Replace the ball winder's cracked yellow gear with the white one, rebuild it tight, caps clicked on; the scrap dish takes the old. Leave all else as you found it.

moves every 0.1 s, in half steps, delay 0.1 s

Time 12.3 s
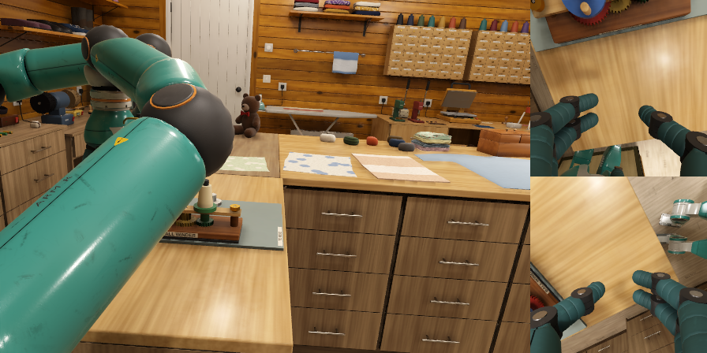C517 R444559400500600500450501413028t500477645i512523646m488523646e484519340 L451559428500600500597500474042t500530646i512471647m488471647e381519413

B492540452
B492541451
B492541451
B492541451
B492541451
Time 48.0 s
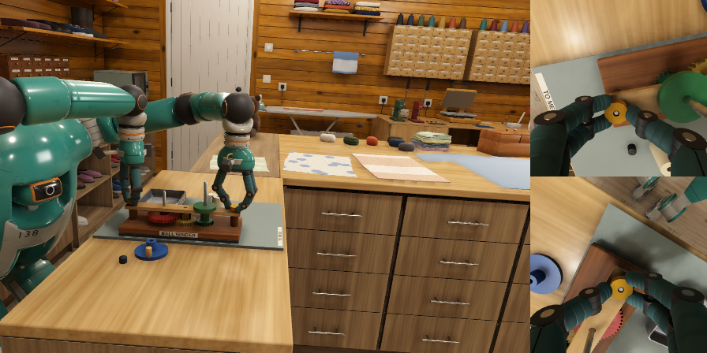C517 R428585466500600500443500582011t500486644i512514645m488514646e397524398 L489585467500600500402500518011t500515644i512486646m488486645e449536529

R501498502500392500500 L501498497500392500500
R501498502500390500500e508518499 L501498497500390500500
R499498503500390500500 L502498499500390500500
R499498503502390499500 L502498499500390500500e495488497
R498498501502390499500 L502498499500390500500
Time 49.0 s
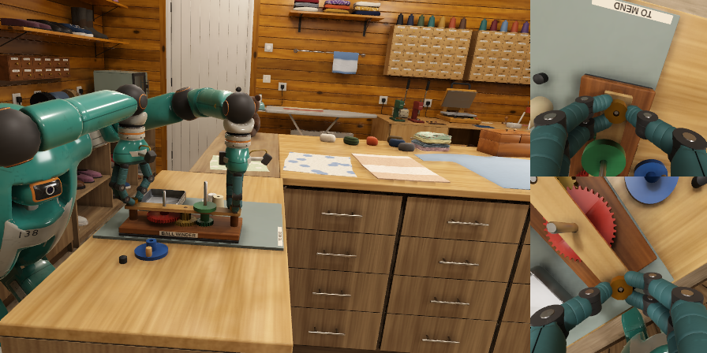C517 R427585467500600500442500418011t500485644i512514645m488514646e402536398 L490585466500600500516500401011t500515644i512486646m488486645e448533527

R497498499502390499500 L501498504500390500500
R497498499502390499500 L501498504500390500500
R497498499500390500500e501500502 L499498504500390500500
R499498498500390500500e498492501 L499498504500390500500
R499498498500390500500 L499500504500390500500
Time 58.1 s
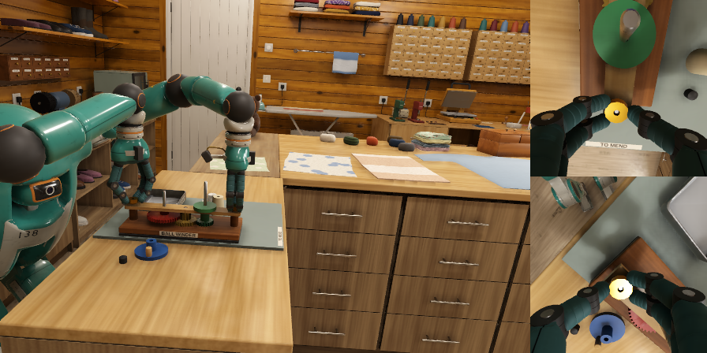C517 R427584466500600500571500571018t500482646i512517647m488518646e403543398 L490584467500600500502500600017t500518645i512483646m488484646e444524526

R499500503500604500500t500494500i500505500m500504500 L502500499500604500500
R500498500500612500500 L502500499500612500500e504506499
R500500500500614500500t500497500i500503500 L502502499500614500500
R501500502500614500500 L501500497500616500500t500501500i500499500m500499500
R501502502500614500500 L499500498502614499500t500502500i500498500m500499500
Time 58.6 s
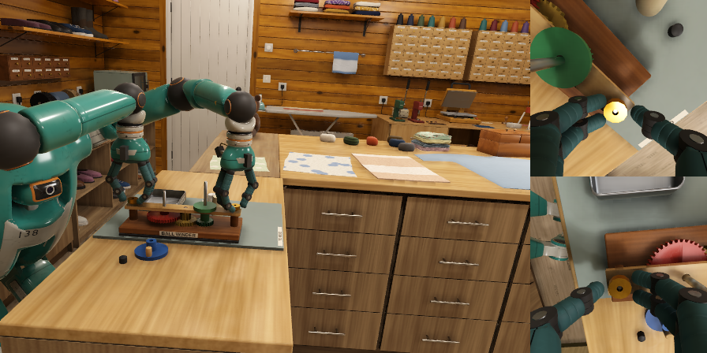C517 R427584467500600500599500484029t500476646i512522647m488523646e401537397 L491584467500600500581500558026t500522645i512479646m488479646e445526527

R501500502500614500500 L499500498502614499500m500499500
R501500502500614500500e492476502 L499500496500614500500
R503500501498614501500 L499500498500614500500
R503498501500616500500 L500500500500614500500m500499500
R502500499500614500500e490474503 L499500498500614500500
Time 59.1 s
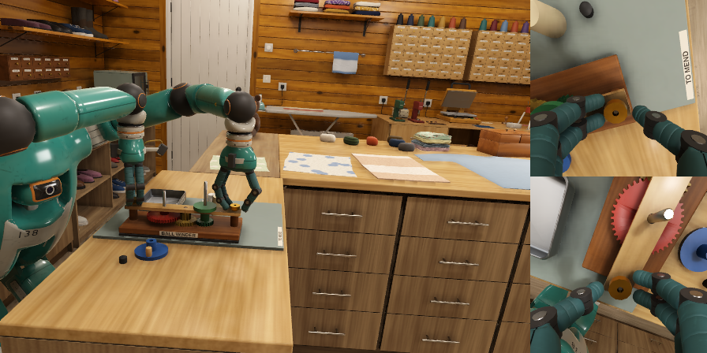C517 R427584467500600500534500406030t500476646i512523647m488523646e400531398 L490584467500600500590500456029t500523645i512477646m488478646e447530527

R501500497500614500500 L497500499500614500500
R502498499500614500500 L497500499500614500500
R502500499500614500500e489472506 L498500501500614500500
R502500499500614500500 L498500501500614500500
R500500500500614500500 L498500501500614500500e501502502
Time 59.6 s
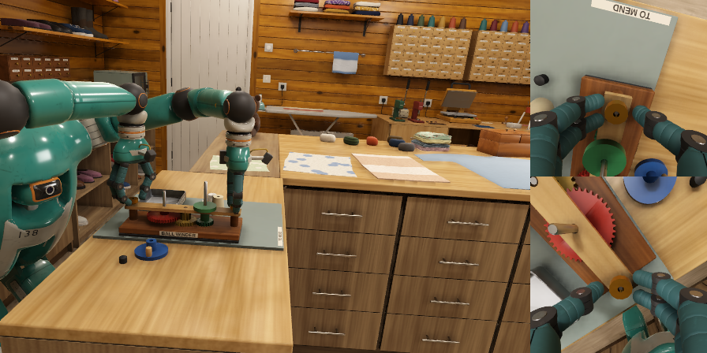C517 R428584467500600500433500426030t500476646i512523647m488523646e397524399 L490584466500600500504500400029t500523645i512477646m488477646e448533527

R499500498498614501500 L498500501500616500500
R499500498498614501500e486468509 L498498501500616500500
R501500497500616500500 L498500501500614500500
R499500498500614500500 L498500501500614500500
R499500498500614500500 L499502503500614500500
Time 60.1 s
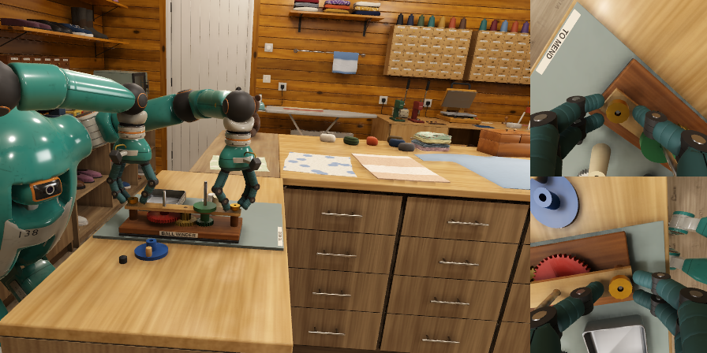C517 R428584467500600500403500524030t500476646i512523647m488523646e394516401 L490584467500600500414500449029t500523645i512477646m488477646e449534528

R499498498500614500500e482466516 L501500502500614500500
R497500499498614501500 L501500502500614500500
R498500501498606501500 L501500502500606500500
R500500500500566500500 L501500502500566500500
R500500500500524500500 L500500500500524500500
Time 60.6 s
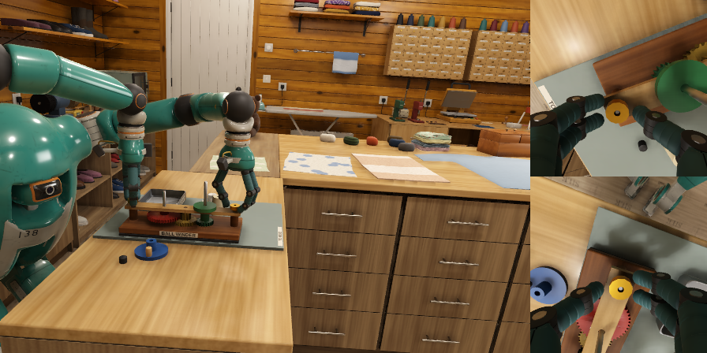C517 R427584466500600500472500596030t500476646i512523647m488523646e389508405 L489584467500600500413500549029t500523645i512477646m488477646e450537529

hold
hold
Rt500505500i500496500m500496500 Lt500497500i500503500m500503500
R499500498500498500500t500506500i500495500m500495500 L501500502500498500500i500504500m500504500
R499500498500496500500t500506500i500495500 Lt500496500i500504500
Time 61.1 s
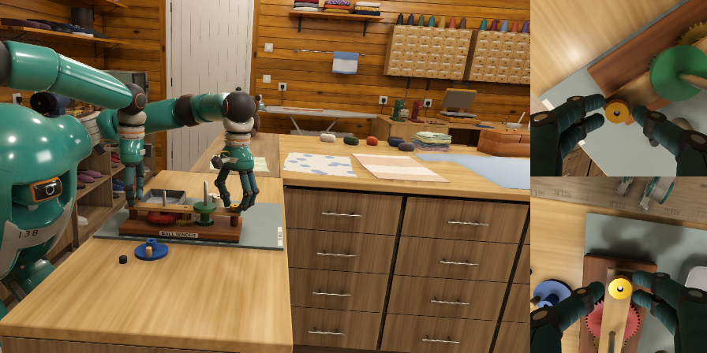C517 R427584466500600500483500598027t500478646i512522647m488521646e389507405 L489584467500600500418500558027t500522645i512478646m488478646e450537529

Rt500506500i500495500m500495500 L500500500500496500500t500496500i500504500m500504500
R500500500500498500500t500506500i500495500m500495500 Li500504500m500504500
R500500500500494500500t500501500i500495500m500501500 L500500500500496500500t500496500i500504500m500504500
R500502500500486500500t500504498i500498499m500498499 L500500500500486500500i500501500m500504500
R500502500500472500500t500509496i500494497m500494497 L500500500500472500500t500501500i500499500m500504500
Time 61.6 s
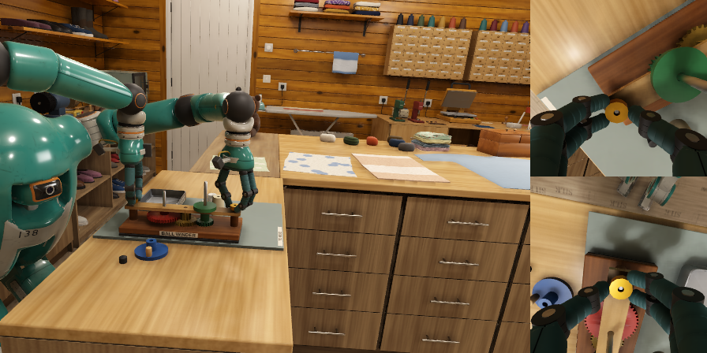C517 R427584466500600500478500598018t500482646i512517647m488518647e389508405 L489584467500600500416500554017t500518645i512483647m488483646e450537529

R500500500500436500500t500513495i500492497m500491497 L500500500500436500500t500499500i500502500m500501500e499490496
R501500502500402500500t500510496i500493497m500493498 L499500498500402500500t500494498i500506498m500504498
R501500502502386499500e515528487 L499500498500386500500t500490497i500508498m500505498
R501498502502384499500t500510496m500493498 L501500497500382500500t500492497i500506498
R501498502500382500500t500512496i500492498m500492498 L501498496499382498500t500491496i500506498
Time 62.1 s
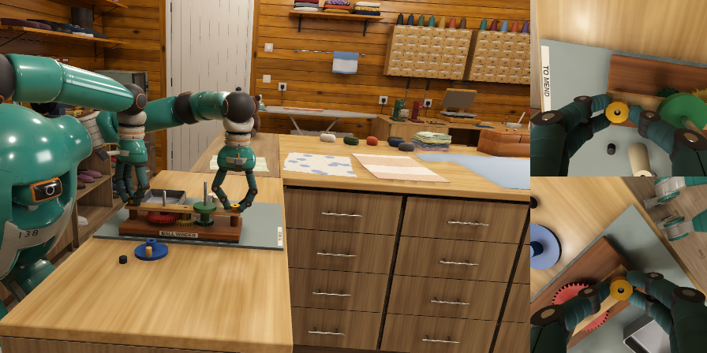C517 R428584466500600500416500555016t500483646i512516646m488517646e392513402 L489584467500600500402500480016t500518645i512484646m488485646e449536529

R501500504500382500500t500513495i500492497m500491497 L501500497499382498500t500489496i500507498m500506498
R499500504500382500500t500514494i500491497 L503500497500382500500i500508497m500507497
R499500503501382502500e513526494 L504498499500382500500t500487495i500509497m500508497e494486495
R497500503501382502500 L504498499500384500500
R497500503500384500500 L504500501499384498500
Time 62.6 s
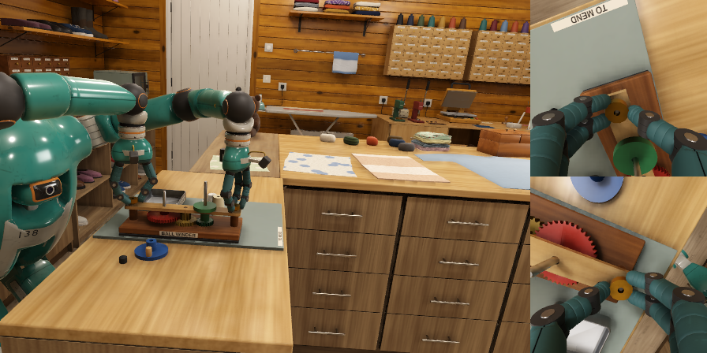C517 R428584467500600500414500450015t500484645i512516646m488517646e396522399 L489584466500600500473500404016t500517645i512484646m488485646e448534528

R496500501500382500500 L504500501499382498500t500488495
R496500501500382500500e509524495 L504500501500382500500
R496500499501382502500 L505500503500382500500
R496500499501382502500 L505498503500382500500
R497500499500382500500e507522496 L503500503500382500500e493484498
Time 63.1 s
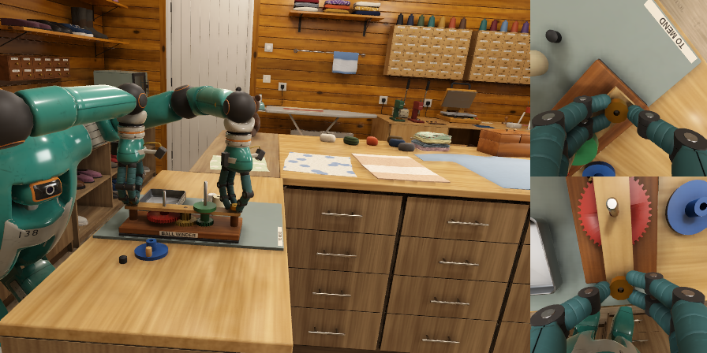C517 R427584467500600500495500400015t500484645i512516646m488516646e399529398 L490584466500600500566500425016t500517645i512484646m488485646e447531527

R497500497500382500500 L503500503500382500500
R497498497500384500500 L504498505500382500500
R499500496500384500500 L502500506500382500500
R499500496500382500500e506520498 L501500504502382499500
R499500496500382500500 L499500504502382499500
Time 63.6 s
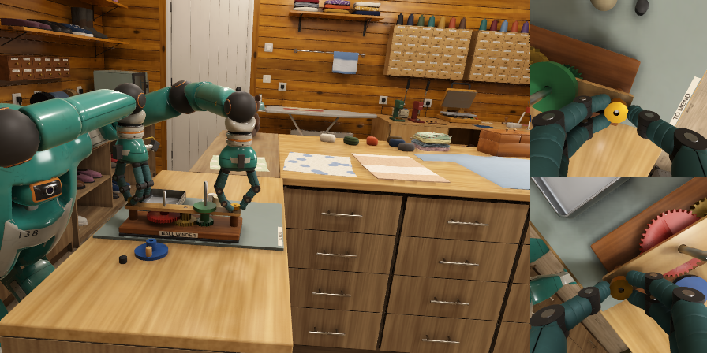C517 R427584467500600500592500460015t500484645i512516646m488516646e401536398 L490584467500600500593500536016t500517645i512483647m488484646e446528527

R501500496500382500500 L499500504500382500500
R501498496500382500500e504516499 L499500503500382500500
R501500497500382500500 L499500503500382500500
R501500497500390500500 L499500503500390500500
R501498497500432500500 L498500501500432500500
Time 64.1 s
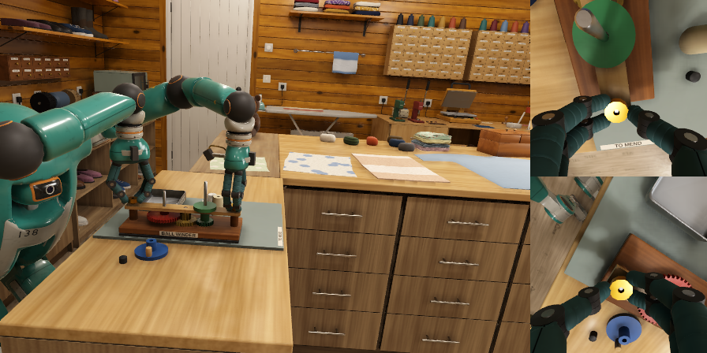C517 R427584466500600500577500564015t500484645i512516646m488517646e403541397 L490584467500600500511500599015t500516645i512483647m488484646e445525526

R502498499500476500500 L500500500500476500500
Lt500493497i500507497m500505498
L500500500
Rt500510497i500493498m500493498 Lt500494498i500505498m500504498
R502500499498504501500t500503499i500498499m500498499 L498500501500502500500t500498500i500502500m500502500
R502500499498510501500t500499500i500501500m500501500 L498500501500510500500t500501500i500499500m500499500
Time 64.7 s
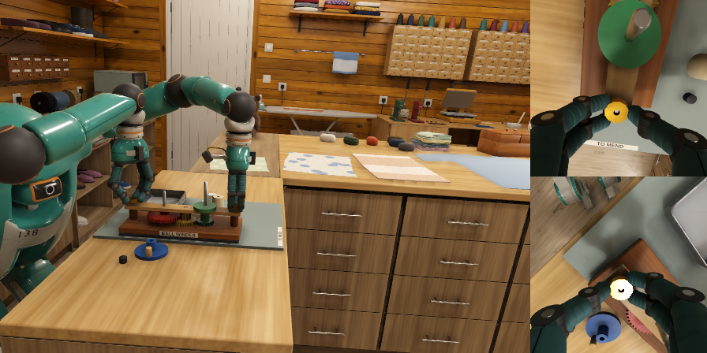C517 R427584466500600501563500578015t500484645i512516646m488517646e403543397 L490584467500600500490500600016t500517645i512483646m488484646e444524526

R502500499500532500500t500498500i500502500m500502500 L500500500500532500500t500502500i500498500m500498500
R502500499500558500500t500497500i500503500m500503500 L500500500500556500500t500503500i500497500m500497500
R501500502500584500500t500496500i500504500m500504500 L502500499500582500500t500504500i500496500m500496500e502504499
R499500503500602500500t500495499i500505500m500504500 L502500499500604500500m500496500
R499500503500612500500e494476500 L501500497502612499500t500503500m500497500
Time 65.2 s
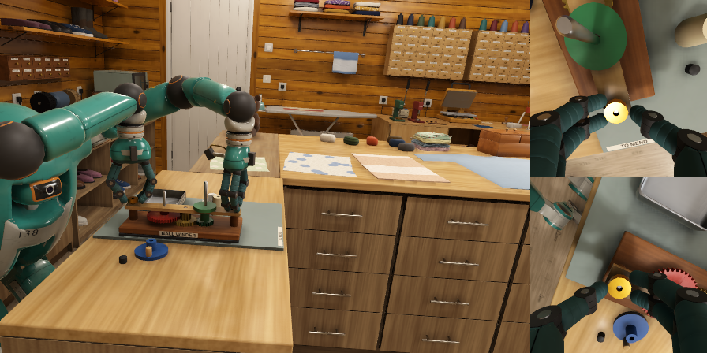C517 R427584466500600500593500537024t500479646i512520647m488520646e403541398 L490584467500600500540500592024t500521645i512479647m488480646e445525527

R499500503498614501500t500498500i500502500 L502500499502614499500t500502500m500498500
R499500503500614500500m500501500 L501500497500614500500m500498500
R501500502500614500500e492474502 L500502500500614500500t500501500
R503500501500614500500 L499500498500614500500
R501500502500614500500 L499498498500614500500
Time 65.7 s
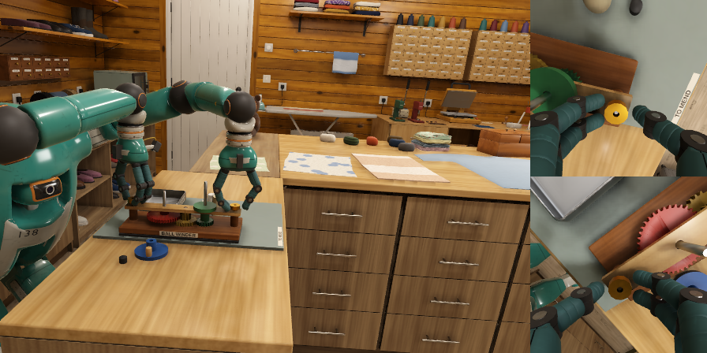C517 R427584467500600500583500445029t500476646i512523647m488523646e401535398 L490584467500600500598500519029t500523645i512477647m488477646e446528527

R500498500498614501500 L499498496500614500500
R502500499498614501500 L499500498500614500500
R504500501499616498500e490472503 L499500498500616500500e501504497
R503500501499614498500 L497500499500614500500
R500500500500614500500 L497500499500614500500
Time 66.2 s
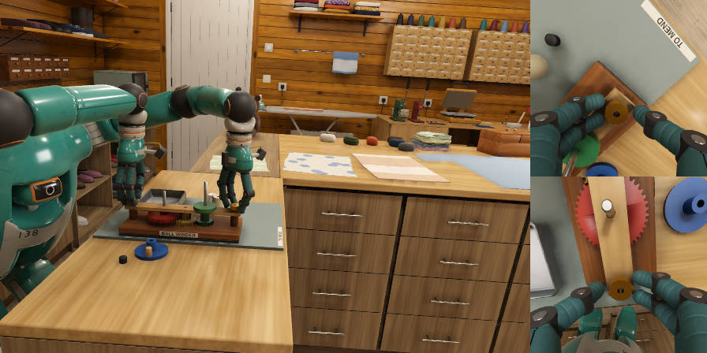C517 R428584467500600500480500402029t500476646i512523647m488523646e399529398 L490584466500600500555500416029t500524645i512477647m488477646e447531527

R501500497500614500500e489472504 L498502501500614500500
R501500497500614500500 L498500501500614500500
R502500499500614500500 L498500501500614500500
R499500498500614500500 L498500501500616500500
R501498497500614500500e486470509 L498500501499614498500
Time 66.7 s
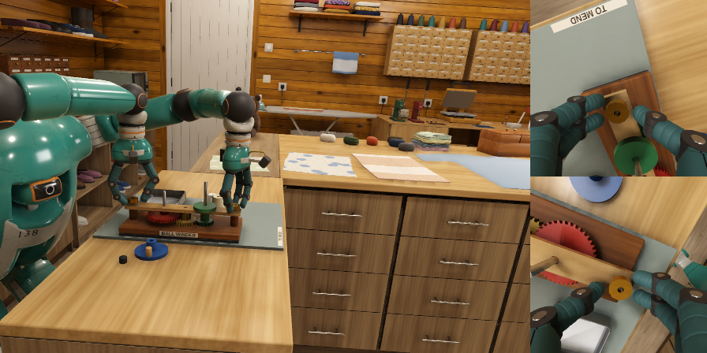C517 R428584467500600500404500470029t500476646i512523647m488523646e396522399 L489584466500600500453500412029t500524645i512477647m488477646e448534528

R499500498500614500500 L498500501500614500500
R499500498498614501500 L499500503500614500500
R499500498498614501500e483466514 L501500502500614500500e501502502
R499500498500614500500 L501500502500614500500
R497500499500614500500 L501498502500614500500
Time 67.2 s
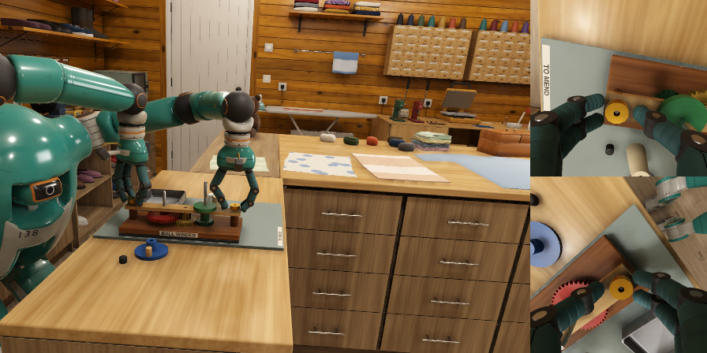C517 R428584466500600500428500570029t500476646i512523647m488523646e392514402 L489584467500600500400500500029t500524645i512477647m488477646e449536529

R497500499500608500500 L501500502500608500500
R498500501500568500500 L501500502500568500500
hold
R500500500 L500500500
hold
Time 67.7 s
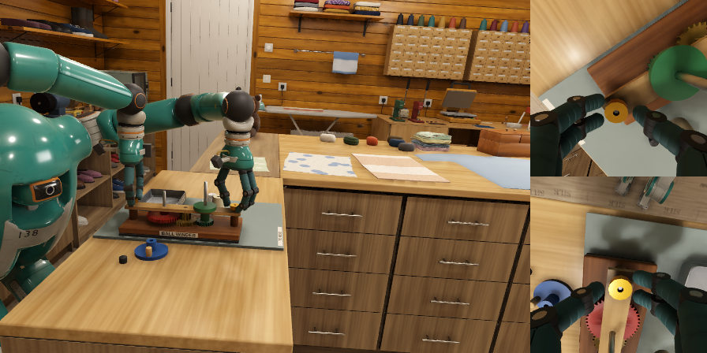C517 R427584466500600500483500598029t500476646i512523647m488523646e389508404 L489584467500600500419500558029t500524645i512477647m488477646e450537529

Rt500505500i500496500m500496500 Lt500496500i500504500m500504500
Ri500495500m500495500 Li500505500
R500500500500498500500t500506500i500495500 Lt500496500i500505500m500504500
Rt500506500i500495500m500495500 L502500499500498500500t500496500i500505500m500504500
R499500498500498500500t500505500i500495500m500495500 L502500499500496500500t500496500i500505500m500504500
R500500500500496500500t500500499i500499500m500495500 L500500500t500498500i500505500m500504500
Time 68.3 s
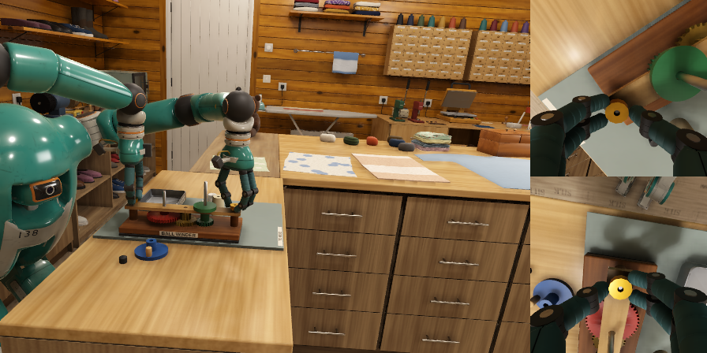C517 R427584466500600500482500598018t500482646i512518647m488517647e389508404 L489584467500600500418500557020t500519645i512483647m488482646e450537529

R500500500500494500500t500504498i500497499m500498499 L500500500500496500500t500501500i500501500m500504500
R500500500500488500500t500509497i500494498m500495498 L500500500500486500500t500497499i500503499m500501500
R502500499500472500500t500514495i500491496m500493497 L500500500500472500500t500492497i500507497m500505498
R502500499500436500500t500510496i500492497m500494498 L497500499500436500500t500486495i500510496m500508497
R501500502500402500500t500509497e513524489 L499500498500402500500i500510496m500509496
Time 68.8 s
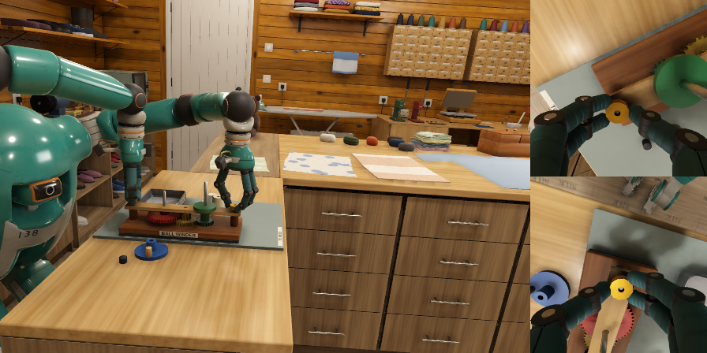C517 R427584466500600500464500593014t500485645i512517646m488516646e390509404 L489584467500600500409500542016t500517645i512485647m488484646e450537529

R501500502500386500500m500493498 L499500498500386500500m500509497e495484497
R501500502500384500500 L502498499500382500500
R501498502500384500500 L502498499500382500500m500509497
R501498502500382500500e514528491 L502500499500382500500
R499500503500382500500 L502498499500382500500
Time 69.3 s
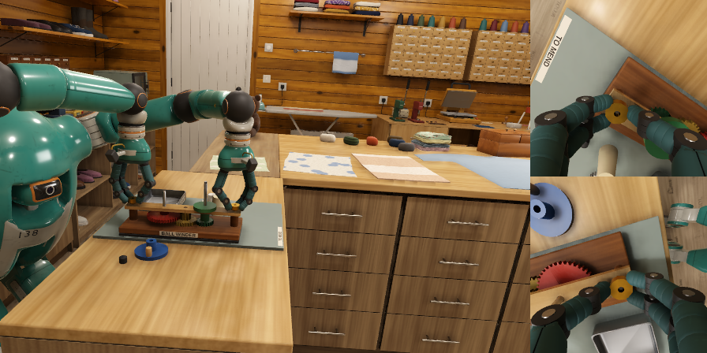C517 R428584466500600500401500514014t500484646i512516646m488516647e394517401 L490584467500600500420500440014t500516645i512486646m488485646e449534528

R499500503500382500500 L502498499500382500500
R498500501501382502500t500510496m500493497e511526494 L502500499500384500500
R498500501501382502500t500511496i500492498 L502498499500384500500
R498498501500382500500t500512495m500492497 L502498499500382500500
R498498501502384499500t500513495i500491497m500491497 L502500499500382500500
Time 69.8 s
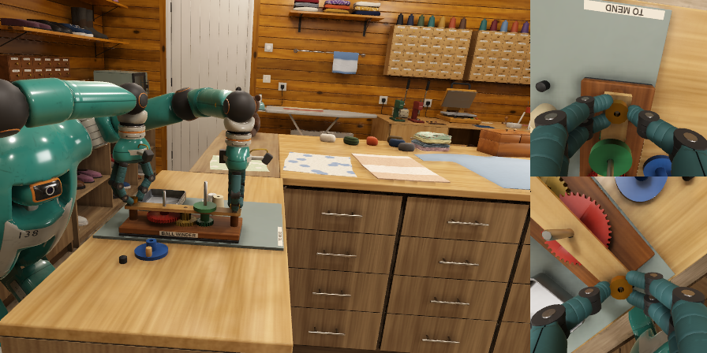C517 R428584467500600500443500418014t500484646i512516646m488515646e397525399 L490584466500600500517500401014t500516645i512486646m488485646e448533527

R497500499502384499500e509522495 L503498501500382500500e493484498
R497498499500382500500 L503498501500382500500
R497498499500382500500 L503500501500382500500
R499500498500382500500 L501498502500382500500
R499500498500382500500e506518498 L501498502500382500500
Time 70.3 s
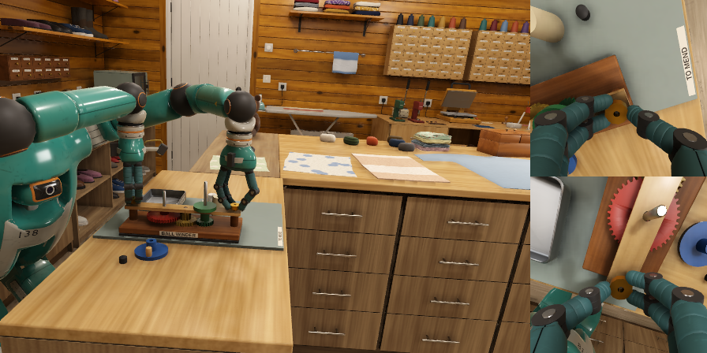C517 R427584467500600500548500412014t500484646i512515646m488515646e400532398 L490584467500600500596500471014t500516645i512486646m488484646e447530527

R499500498500382500500 L501500502500382500500
R499500498500382500500 L501500502500382500500
R499500498500384500500 L500500500500382500500
R501500497500384500500 L500500500500384500500e492482494
R501500497500382500500e502508499 L498500501500384500500
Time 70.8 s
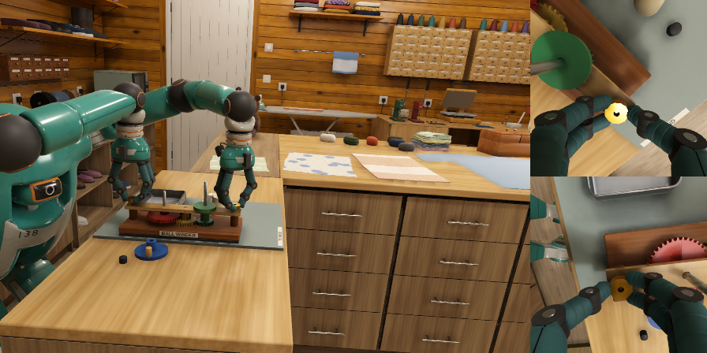C517 R427584467500600500600500503014t500484646i512515646m488515646e402538398 L490584467500600500569500573014t500516645i512485646m488484646e446527527

R501500497501382502500e497494497 L498498501500382500500
R501498497500390500500 L500500500500390500500
R502496499500432500500 L500496500500432500500
R500492500500476500500 L500492500500476500500
R500486500 L501486502
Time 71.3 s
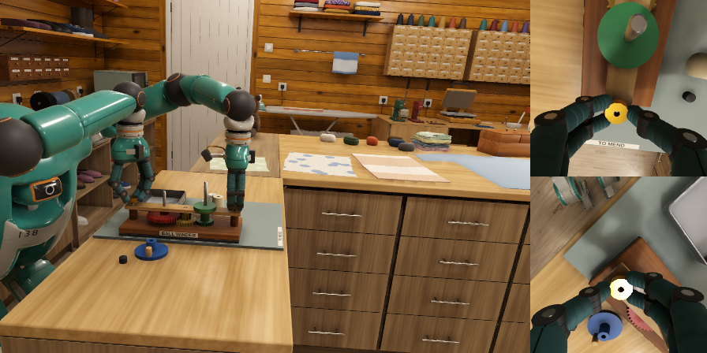C517 R427583466500600500563500577014t500484646i512515646m488515646e402540397 L490583467500600500491500600014t500516645i512486646m488484646e444523526

R500484500e497484503 L500484500
R500490500
R500496500
hold
hold
R495496483 L506484511
